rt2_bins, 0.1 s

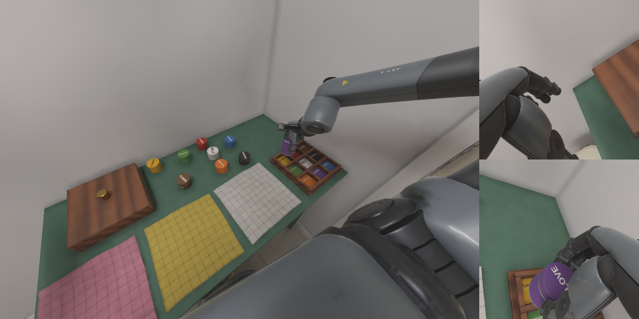R 441 -405 951, 0 1 -100, 85 -52 -1, 44, tips 17 16 123, 26 78 125, 6 77 124, -14 43 56. L 420 438 1059, 0 -1 -100, -96 -26 0, 96, tips 17 13 122, 29 -106 123, 6 -107 125, -18 -107 121. Base. Head -26 49. Camera 120 -34 1378, 59 -29 -75, -44 -90 0

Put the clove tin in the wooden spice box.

0 122 121 125 128 128 127 177 128 128 128 128 128 128 128 128 128 128 128 128 128 128 128 128 128 128 0 128 128 128 128 128 128 128 128 128 128 128 128 128 128 128 128 128
